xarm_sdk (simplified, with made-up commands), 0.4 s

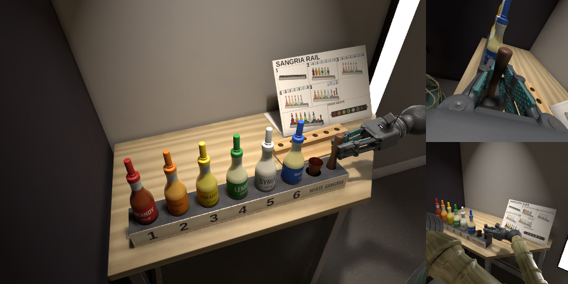R 496 -325 134, 38 89 -24, 92 -39 0, 21. Camera 208 276 623, 68 -40 -61, -55 -84 -6
arm.set_servo_cartesian([496.1, -325.1, 134.4, -179.1, -75.9, 66.0])
arm.set_gripper_position(157)

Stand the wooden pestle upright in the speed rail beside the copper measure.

arm.set_servo_cartesian([492.9, -332.4, 136.6, -180.7, -75.8, 67.5])
arm.set_gripper_position(315)
